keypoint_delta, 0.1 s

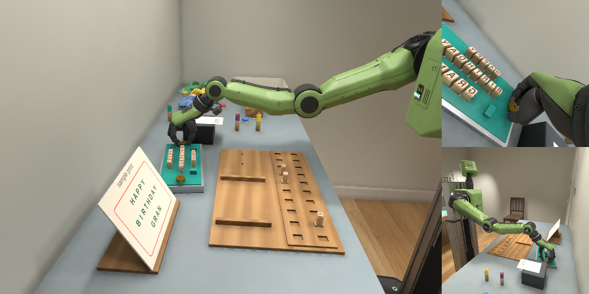R -120 440 978, -6 98 17, -99 -4 -12, 20, tips 15 27 125, 25 61 126, 6 62 126, -10 40 66. Base. Camera 482, 1 42 91, 100 -3 0

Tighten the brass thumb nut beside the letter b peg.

R500502501484499497519501501t503530489i497485494m499484493r500500497 B500500500
